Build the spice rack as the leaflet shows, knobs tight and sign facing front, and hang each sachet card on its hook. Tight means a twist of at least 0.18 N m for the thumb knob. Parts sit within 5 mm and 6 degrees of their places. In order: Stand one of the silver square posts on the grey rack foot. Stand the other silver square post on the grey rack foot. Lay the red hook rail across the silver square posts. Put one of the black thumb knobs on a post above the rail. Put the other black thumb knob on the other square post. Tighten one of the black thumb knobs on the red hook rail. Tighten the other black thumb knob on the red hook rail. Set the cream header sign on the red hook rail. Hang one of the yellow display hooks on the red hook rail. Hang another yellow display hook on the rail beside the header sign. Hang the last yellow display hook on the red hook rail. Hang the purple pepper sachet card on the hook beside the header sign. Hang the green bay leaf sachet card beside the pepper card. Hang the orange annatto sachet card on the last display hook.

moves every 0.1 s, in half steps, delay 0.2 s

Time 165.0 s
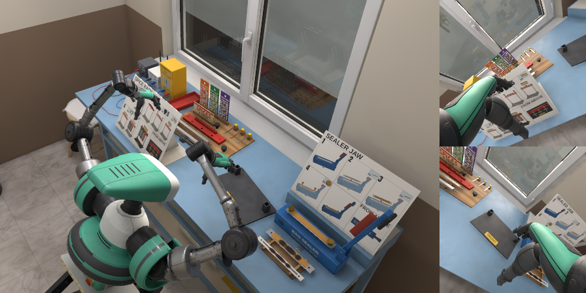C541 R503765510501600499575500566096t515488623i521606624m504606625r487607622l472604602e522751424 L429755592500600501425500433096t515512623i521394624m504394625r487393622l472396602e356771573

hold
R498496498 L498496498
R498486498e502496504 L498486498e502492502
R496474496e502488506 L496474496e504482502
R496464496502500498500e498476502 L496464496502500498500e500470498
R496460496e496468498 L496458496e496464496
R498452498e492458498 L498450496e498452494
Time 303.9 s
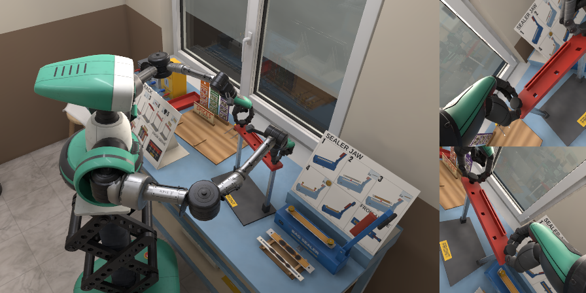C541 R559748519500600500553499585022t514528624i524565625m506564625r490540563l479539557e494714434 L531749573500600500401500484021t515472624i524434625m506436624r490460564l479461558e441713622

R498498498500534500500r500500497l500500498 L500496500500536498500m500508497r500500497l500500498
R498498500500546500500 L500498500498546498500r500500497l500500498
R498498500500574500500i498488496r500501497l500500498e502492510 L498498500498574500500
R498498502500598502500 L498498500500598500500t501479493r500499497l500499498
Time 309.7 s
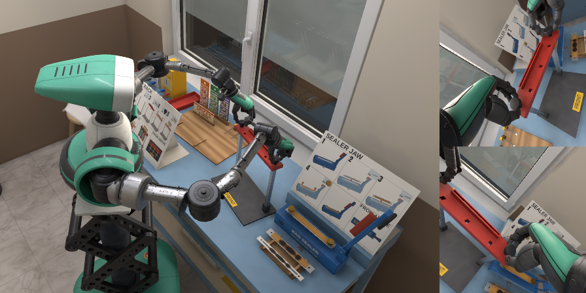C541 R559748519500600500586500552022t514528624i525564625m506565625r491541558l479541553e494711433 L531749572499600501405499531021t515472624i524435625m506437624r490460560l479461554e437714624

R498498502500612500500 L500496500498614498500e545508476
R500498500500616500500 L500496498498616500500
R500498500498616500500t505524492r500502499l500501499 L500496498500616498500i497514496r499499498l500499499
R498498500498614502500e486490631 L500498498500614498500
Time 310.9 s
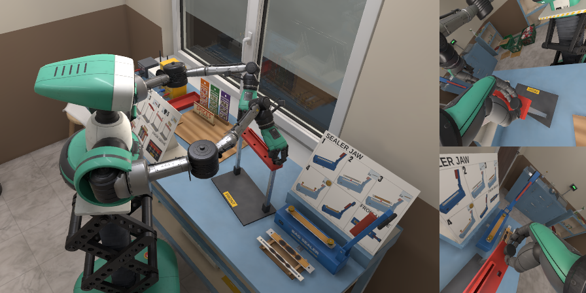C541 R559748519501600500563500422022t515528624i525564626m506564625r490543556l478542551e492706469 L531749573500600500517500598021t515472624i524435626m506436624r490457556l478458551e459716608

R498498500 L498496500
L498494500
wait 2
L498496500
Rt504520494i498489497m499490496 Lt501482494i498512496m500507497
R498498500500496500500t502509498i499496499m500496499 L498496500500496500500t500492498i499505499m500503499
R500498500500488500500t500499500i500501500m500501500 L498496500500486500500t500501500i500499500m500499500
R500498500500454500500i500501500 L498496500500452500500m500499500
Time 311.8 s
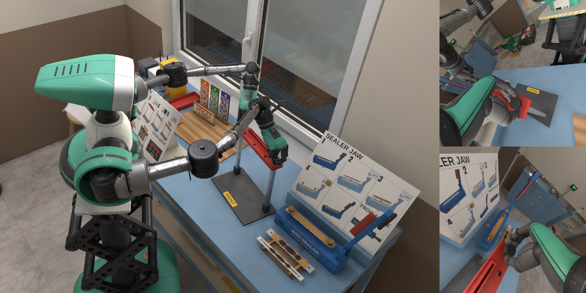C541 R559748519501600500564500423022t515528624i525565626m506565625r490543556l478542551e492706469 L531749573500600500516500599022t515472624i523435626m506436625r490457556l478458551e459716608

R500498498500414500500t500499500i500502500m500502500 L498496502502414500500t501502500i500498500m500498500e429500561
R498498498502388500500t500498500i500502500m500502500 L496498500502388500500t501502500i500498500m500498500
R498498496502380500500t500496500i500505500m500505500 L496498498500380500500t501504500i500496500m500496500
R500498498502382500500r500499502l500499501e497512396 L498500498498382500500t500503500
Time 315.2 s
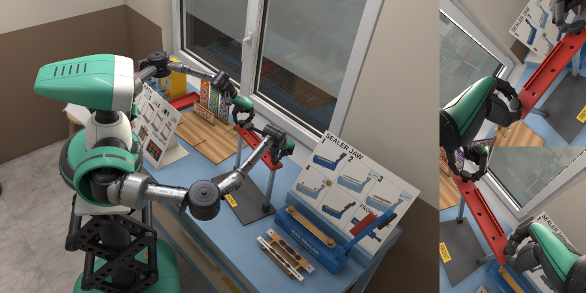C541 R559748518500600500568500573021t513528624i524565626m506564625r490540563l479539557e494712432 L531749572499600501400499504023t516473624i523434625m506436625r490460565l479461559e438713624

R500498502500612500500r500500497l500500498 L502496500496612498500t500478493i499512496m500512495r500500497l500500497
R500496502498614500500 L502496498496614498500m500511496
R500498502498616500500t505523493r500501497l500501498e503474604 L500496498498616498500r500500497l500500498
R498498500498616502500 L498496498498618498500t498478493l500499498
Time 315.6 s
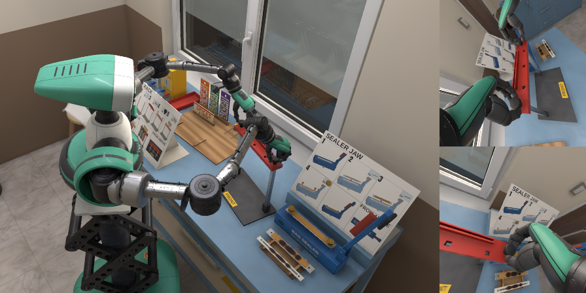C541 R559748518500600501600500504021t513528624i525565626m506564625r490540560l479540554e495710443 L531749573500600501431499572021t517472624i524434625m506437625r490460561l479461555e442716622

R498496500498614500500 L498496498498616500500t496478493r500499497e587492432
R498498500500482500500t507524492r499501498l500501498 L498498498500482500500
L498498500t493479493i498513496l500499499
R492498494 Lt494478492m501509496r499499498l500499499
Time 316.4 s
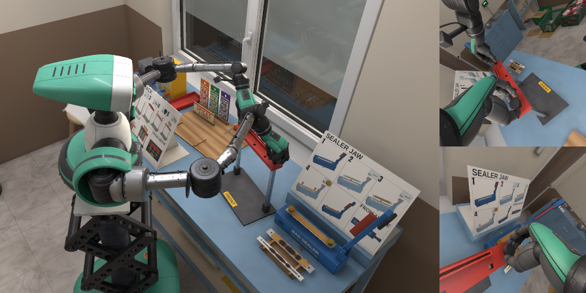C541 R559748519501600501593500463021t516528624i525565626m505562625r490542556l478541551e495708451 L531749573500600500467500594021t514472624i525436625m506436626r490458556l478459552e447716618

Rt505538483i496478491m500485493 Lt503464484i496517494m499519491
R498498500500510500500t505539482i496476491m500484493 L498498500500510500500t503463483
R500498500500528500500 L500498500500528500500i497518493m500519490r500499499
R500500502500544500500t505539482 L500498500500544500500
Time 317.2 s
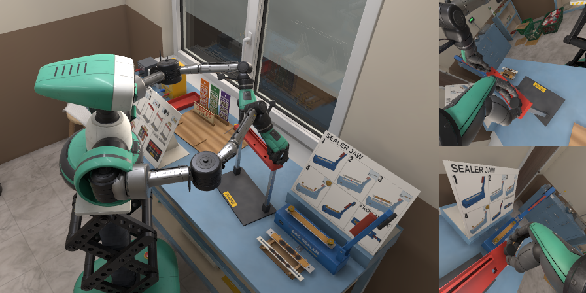C541 R560748519501600501578500437019t511528624i525563626m506563625r490543556l478541551e494708462 L531749573500600500496500600019t520470624i525434625m505438625r490457556l478458551e455716612

L496498502500522500500
R498500500500506500500
L496498500502502500500t492466484i497522492
Rt512540481
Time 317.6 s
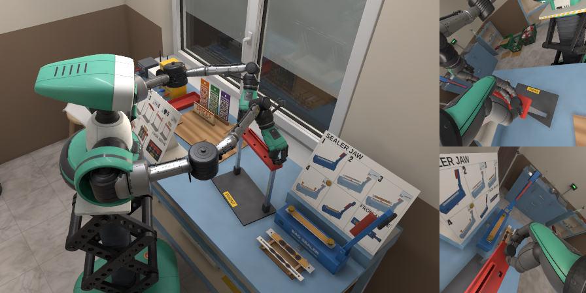C541 R560748519501600500562500422020t511528624i523563626m507563625r490543556l478541551e492708469 L532749573501600500518500598019t522470624i524434625m505439625r490457556l478458551e459716608

Lt491465484
R500500500500498500500t506522493i499489496m499491496e500492494
R500500500500492500500t499500500i500499500m500500501 L496498502t490465484
R500500500500470500500t499499500i500501500m500501500
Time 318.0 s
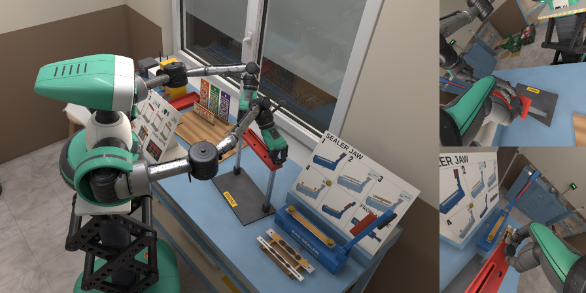C541 R559748519501600500562500422020t513528624i523563626m506562625r490543556l478541551e492707469 L531749573501600500518500598019t522470624i525434625m505439625r490457556l478458551e459716608

R502500500500434500500t499499500i499502500m501502500 Lt489465484
R502500500500408500500t500499499m500502499
R500500498500398500500t500499500i500503500m500502500e509506387 Lt488465483i496521492
R500498498500396500500t501496499i500506500m500507500r500498504l500500502
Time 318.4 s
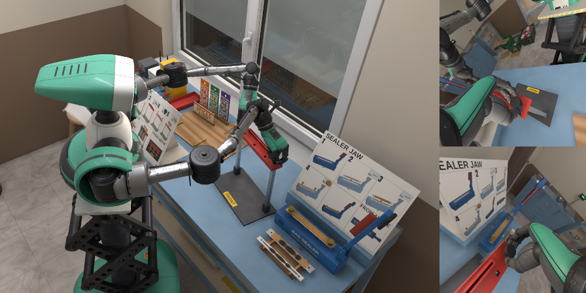C541 R560748519501600500583500444026t512524625i523565626m506565626r490543556l478541551e495708456 L531749573501600500518500598019t521470624i525434625m505438625r490457556l478458551e459716608

R500498498502396500500t501498499m500506500l500499503
R498498500502396500500t502499500m500504500r500498507l501498506e492516422
R498498500502396500500t502501500r500499505 Lt489466484
R498496500502396498500t501502500r500500504l500500503
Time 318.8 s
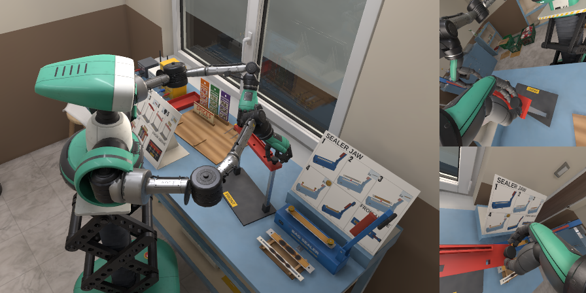C541 R560749519500600500599500513036t514520624i523571626m506571625r490541559l478541553e495710438 L531749573501600500518500598019t519470624i525434625m505438625r490457556l478458551e459716608

R500500500502398500500i501500499r500500502l500500502
R500500500502398500500r500500502l500500502
R500498500502396500500r500500502
R498498500502400500500
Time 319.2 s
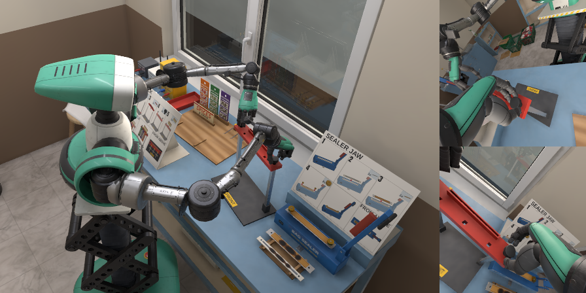C541 R560749519500600500566501575034t515522624i523571625m506571625r490541564l478540558e494715434 L531749573501600500518500598019t517470624i525434625m505437625r490457556l478458551e459716608

R498500502502406500500r500500501
R498500502502420498500
R496498502502450498500
hold
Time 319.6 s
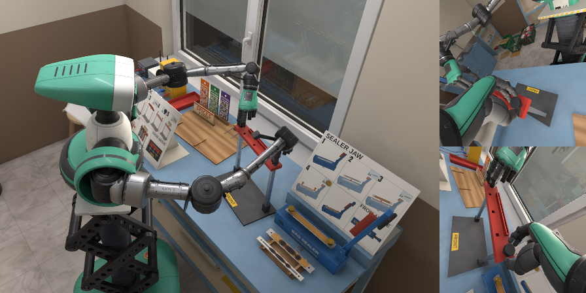C541 R560749519500600501498499600034t515522624i524571625m506571625r490541566l478539559e495715449 L531749573501600500518500598019t516470624i525434625m505437625r490457556l478458551e459716608

hold
hold
hold
hold
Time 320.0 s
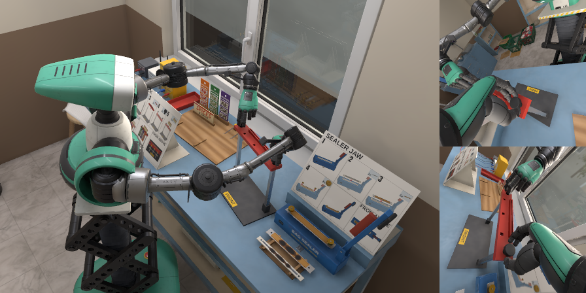C541 R560749519500600501490499599034t515522624i524571625m506571625r490541566l478539559e495714452 L531749573501600500518500598019t516470624i525434625m505437625r490457556l478458551e459716608

hold
R498498500
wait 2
R498498500500506500500t500502501i500498501m500496500 Lt491468486i496520493m500516493
R498498500500512500500t500504501i500496501m500495500 Lt490472488i497518494m501514494
R498498500500514500500t500504500i500496500m500495500 Lt490475489i497517494m501513494
R498498500500520500500t500506500i500493500m500495500e501500468 Lt491476491i498516495
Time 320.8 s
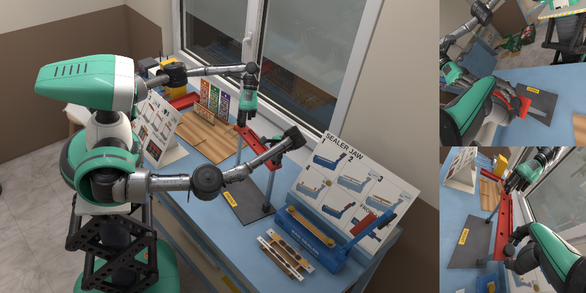C541 R560748519500600501492499600032t515523624i524570626m506569625r490541566l478539559e495715450 L531749573501600500518500598020t515470624i524434625m505437625r490457556l478458551e459716608

R500498500498552500500t500506500i500498500m500495500 Lt503482494m500510495
R500500498498588500500m500499500 Lt516491498i498509497m499507496
R498500498500606500500t501506498i498494498m500496498 Lt515497500m499506497
R496498500502608500500t503514495i498488496m500492496r500500497l500500498 Lt515494500i498511497m499508497
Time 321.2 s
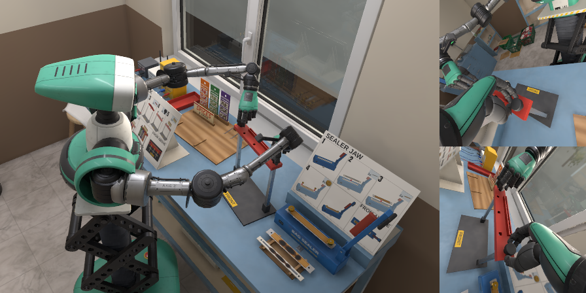C541 R560748519500600500519500598024t514528625i525568626m506565626r490541566l478539559e495715440 L532749572501600500519500598000t501453617i524439624m507442623r490457556l478458551e459716608

R496498504500608500500t504521492i497484495m499489495l501500497e495490480
R496496506500612500500r500500497 Lm499507498
R496496506500616500500t506519494i498485496m500494498r500500497l501501498 Lt513492498i497512496m499508497
R496492508500618498500i498485496m500497500r500500497l500500498 Li497512497m499508497
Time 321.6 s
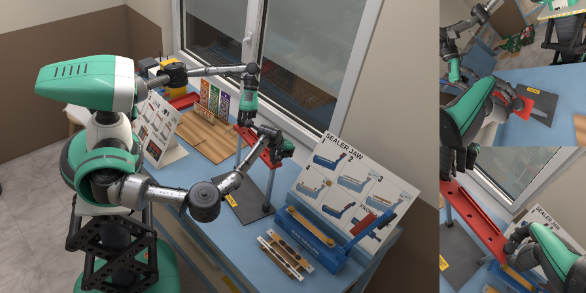C541 R560749518499600500581501558015t511532623i524566625m506559623r490540563l479539557e494713434 L532749572501600500519500598000t504454618i525439625m507444623r490457556l478458551e459716608

R496492508500618498500t510517495m500500501l500500498 Lt513491498m499508497
R494492510498618498500m500498499r500500497l500500498e501472604 Lt513490498i498512497
R495492512498614500500t508516495m500496499l500501498e494472620 Li498512496m499509496
R497492512498610500500i498490497m500495499r500501497l500501498e482480633 Lt513488497
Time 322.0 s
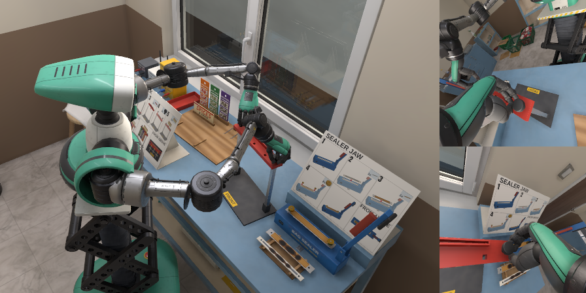C541 R560749517499600501598501480004t510539621i524561625m506555622r490540560l479540555e495710449 L532749572501600500519499598000t504455619i523441625m506446624r490457556l478458551e459716608

R494492510498586500500t506512496i499490497l500501498e477486613 Li498512496m500510496
R494492508498544500500m500495498l500501498
Rt506510496i499492497m500493497r499501499 Lt513488496
R496496508500502500500t506511496i498492497 Li499511496m499511494
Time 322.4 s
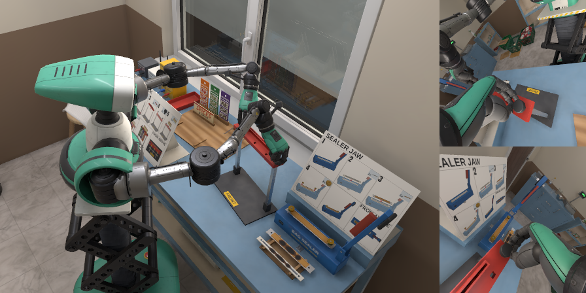C541 R560749518500600501564501424000t511545620i523556624m506555623r490541557l478541552e492707468 L532749572501600500519500598000t504454620i523443625m506445625r490457556l478458551e459716608

Rr499501499 Lt512489496m499512494
Rm499493497r500501499
R496494508t505507497i500495498m499495498r500501500 L498504510t511492498i498507497m499509495r500500501
R494496504t504493502i501506501m500506501r500499502l501498502 L500504508t509507503i500495500m499497499r500501502l501502502
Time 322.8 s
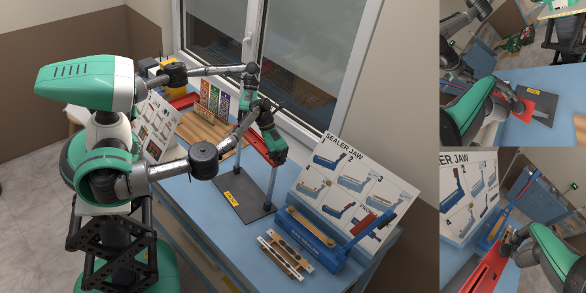C541 R560749518501600501563500422000t511545620i522554624m507555623r490542556l478542551e492707469 L532748572501600500519499598000t505453619i524445625m507445625r490457556l478458551e459716608

R492496502t504477504i501516502m500517502r500498507l500499505 L502504506t507524505i501484501m500483500r500502505l500501505
R492496502t503472504i502522502m500520502r500498508l500498505 L502504504t508531505i502481501m500480500r500502509l500502505
R494496502t503470503i500518501m500517501l500499504 Lt506535504i500482500m499482500l500501504
Rt503480500i500509500r500500504l500500502 Lt509536504m499491500l500500502
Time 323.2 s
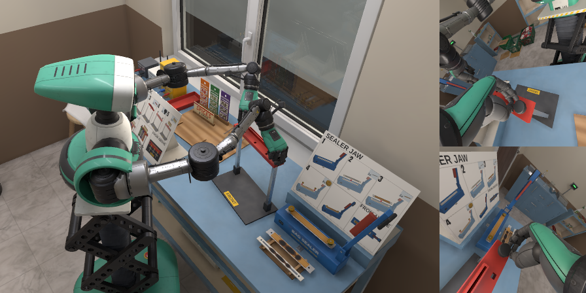C541 R559748518501600501563500422014t513536623i523564625m506565625r490541560l478540554e493707467 L532748571501600500519500598005t507456620i524436625m507436625r490459559l478460554e460716607

Rt501494500l501500502 Lt510523500i499496500r500500502l501500502
R498496502t500502500 Lt504502500l501501502
Rl501499502 Lt500493500l501501502
R502494500 L498498498t498490501
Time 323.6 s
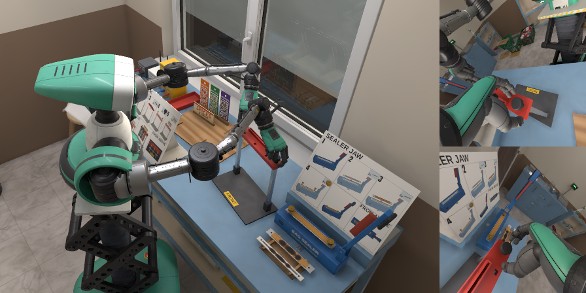C541 R558748519500600501563500422050t516512624i524577626m506577625r490540566l478540558e493707467 L532749573501600500518500598056t517493624i524423625m506423625r490459566l478461558e460716607

L496500502
R502496506 L494500504
R502500506 L496500504t499499500
R502500504 L496498502
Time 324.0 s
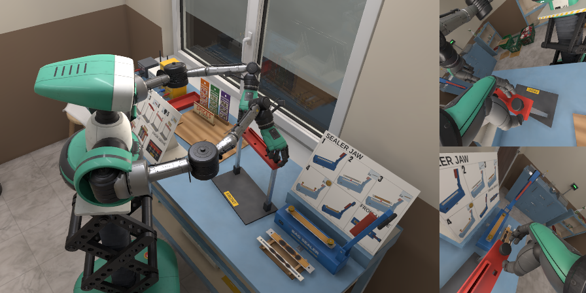C541 R559747518500600501563501422046t515516625i524577626m506577625r490540566l479539559e492706468 L532749573501600501518499598046t516484625i524423626m506423625r490460566l479461559e459716608

R502500500
hold
hold
hold
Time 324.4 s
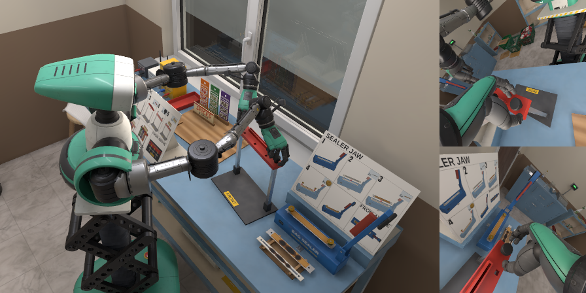C541 R559747519500600501563500422046t515516625i524577626m506577625r490540566l479539559e492706470 L531749573501600500518499598046t515483624i524423626m506423625r490460566l479461559e459716608

R504502506498500500500t500503500i500497500m500497500 Lt500497500i500503500m500503500
R510506510496494498500i500498500m500499500 L500500500502496502500i500502500m500501500
R508504510498462498500t500510499i500495499m500495499r500500498l500501499 L500500500502480502500t501490499i499505499m500505499r500500498l500499499
R504500504500428500500t499503500i500497500m500498500r501500500l500500501 L500498500500462500500t500499500i500501500m500501500r500501500l500500501
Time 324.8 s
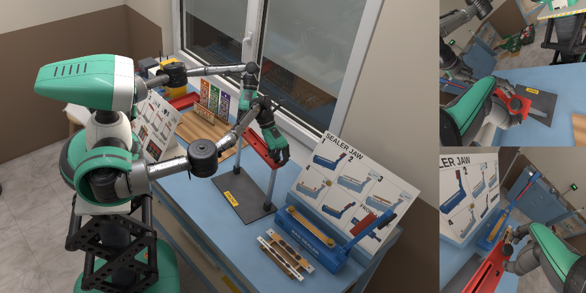C541 R560748520500600499564499423043t516518625i524575626m506575625r490540566l479539559e491706472 L531749573500600501517499598042t515482624i524425626m506425625r490460566l479461559e459716608

R500498498500406500500t500507499i500495499m500496499r500500499l500501500e523498383 L498498500500450498500t500492498i499505499m500505499r500500499l500499500
R498498496500398500500t500498500i500500501m500500501r500500501l500500501 L498496498500446498500t499502500i500501500m500501500r500500501l500500501e454498540
R498496498500394502500t500498500i500501500 L498498500500444500500
R500496500502394502500 L498498502498444500500t500504501m500499501
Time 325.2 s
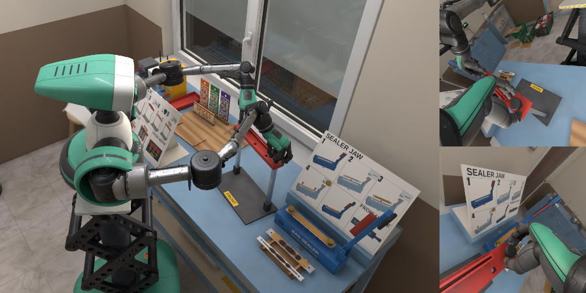C541 R561748520501600499596499471033t515524624i524571625m506572625r490540565l479539559e495706453 L531749573500600502486498599032t515476623i523429625m506428625r490460565l479461559e452717615

R500498500502394502500 L498502500498444500500
R500498498502394502500e495520442 L500500500500446500500
R500498498502394502500 L500500500500446500500
R502498498504396500500 L498498500500444498500
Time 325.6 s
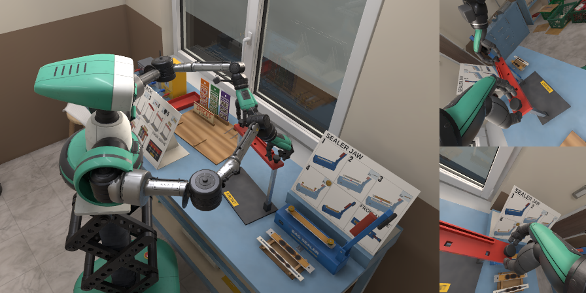C541 R561748521500600498590501544037t515521624i524573625m506573626r490540566l478539560e495710438 L531749573500600501449499586037t515479624i523428625m506427625r490460566l479461559e444716620

R502498500504396500500 L498498500500444498500e467488518
R500498500502396500500 L498500500500444500500
R500498502504408502500 L500498502500452500500
R500500502502426502500 L500500502500462500500
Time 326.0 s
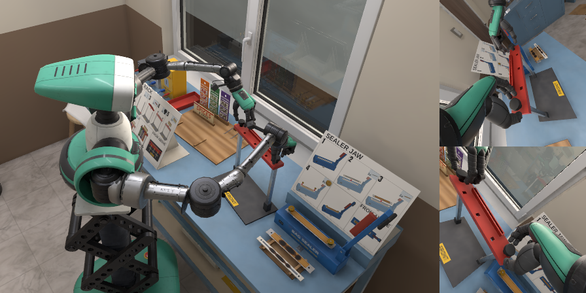C541 R561748520500600499538501592037t515521624i524573625m506573626r490540566l478539560e495714440 L531749573500600501420500560037t515479624i523428625m506427626r490460566l479461559e438715624

R500500502502440500500 L500500500500468500500
R500498502500448500500 L500500498500472500500
R498498500500468500500 L500498500500484500500
L498498500500494500500
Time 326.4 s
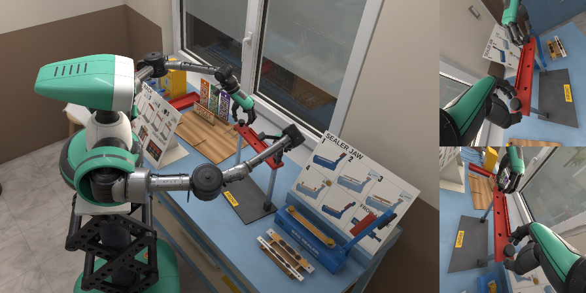C541 R561748521499600500493500600037t515521624i524573625m506573626r490540566l478539560e495712457 L531749573500600501408500539037t515479624i523428625m506427626r490460566l479461559e436714624

hold
hold
hold
hold
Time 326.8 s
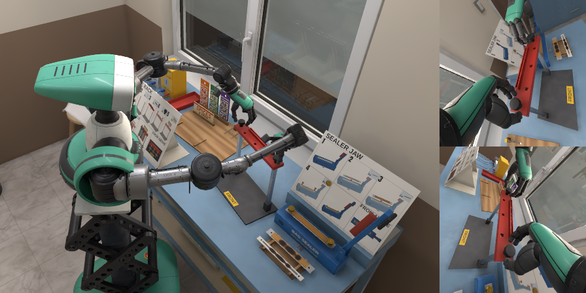C541 R561748521499600500488500599037t515521624i524573625m506573626r490540566l478539560e494711460 L531749573500600501407500537037t515479624i523428625m506427626r490460566l479461559e436714624

hold
R502500500
hold
hold
hold
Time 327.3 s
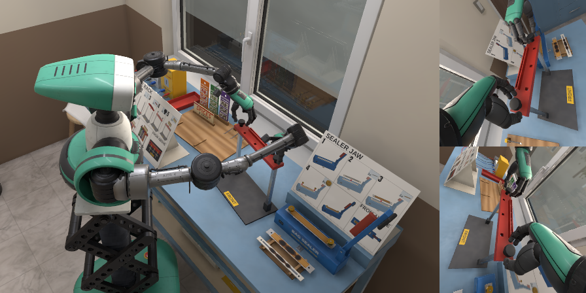C541 R561748521499600500488500599037t515521624i524573625m506573626r490540566l478539560e494710461 L531749573500600501407500537037t515479624i523428625m506427626r490460566l479461559e436714624

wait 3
R498500500t500505500i500495500m500494499 Lt500494500i500504500m500505500
R498502500 L500500502
Ri500495500m500494500 Lm500506500
Rt500504500i500495500m500495500 Lt500495500i500504500m500506500
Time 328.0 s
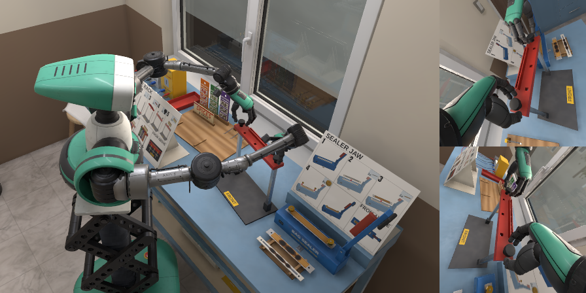C541 R561748521499600500488500599030t515524624i524570625m506569625r490540566l478539560e494711460 L531749573500600501407500537030t515476624i523431625m506431626r490460566l479461559e436714624

Ri500495500m500496500 L498498500i500504500m500506500
R500500500500502500500t500499500i500495500m500495500 Lt500501500m500501500
R500500500500520500500t500503499i500498499m500498499 Lt500498499i500499500m500502499
R500500498500542500500t501513497i499495498m500495498r500500498l501500498 L500500500t501490497i500503499m500506497r500500499l500500499
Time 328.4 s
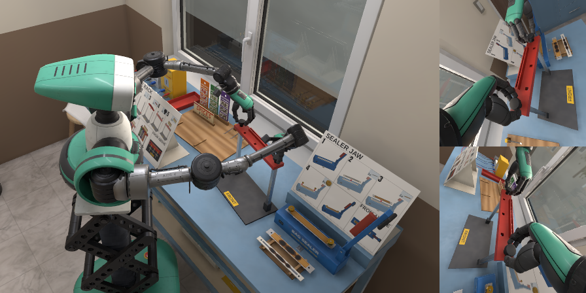C541 R561748521499600500488500599025t515525625i524565626m506565626r490540566l478539560e494711460 L531749573500600501407500537025t515474625i524434625m506434626r490460566l479461559e436714625

R500500496500554498500t502522493i498492497m499492496r500500497e506520408 Lt501481495i499508498m500510496r500500497l501500497
R498498496500558498500t503523493i498490497m499491496l501500497 Lt502477493i499511497m499513495
R498498498500572500500i498489497m499490496r500500497 Lr500500497
R500498500500590500500r500500497l501500497 Lt502478493r500500497l501500498
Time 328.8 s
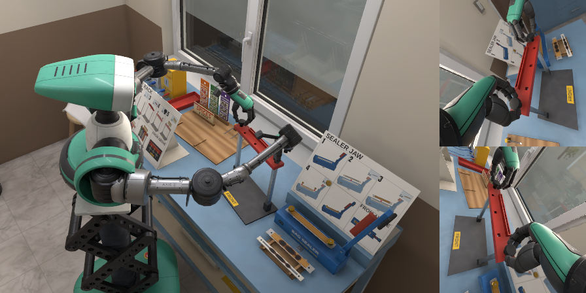C541 R561748521500600499522501598022t514528624i524565625m506564625r490540563l479539557e495715444 L531749573500600501407500537022t515472624i524435625m506435625r490460564l479461557e436714625

R500498500500600500500 Li498510497l500500498
R500498498500604498500r500500497l500500498 Lr500500497l500500498
R500498498500606498500t506521493l500500498e500466510 Lr500500497l500500498
R500498500500610500500
